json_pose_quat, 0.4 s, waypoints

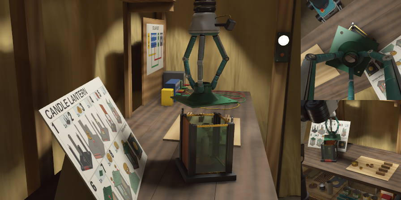R 551 52 247, -1 -1 -100, 90 44 -1, 43, tips 0 -27 198, 24 15 199, -23 15 199. Camera 513 933 402, 21 -95 -22, -98 -21 0
{"arm": {"position": [0.551, 0.052, 0.247], "rotation": [0.002, -0.531, -0.847, 0.008], "gripper": 0.043, "thumb": [0.000, -0.027, 0.198], "index": [0.024, 0.015, 0.199], "middle": [-0.023, 0.015, 0.199]}}

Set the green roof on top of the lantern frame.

{"arm": {"position": [0.536, 0.082, 0.229], "rotation": [0.001, -0.621, -0.784, 0.001], "gripper": 0.028, "thumb": [0.000, -0.004, 0.191], "index": [-0.012, -0.003, 0.185], "middle": [0.012, -0.004, 0.185]}}
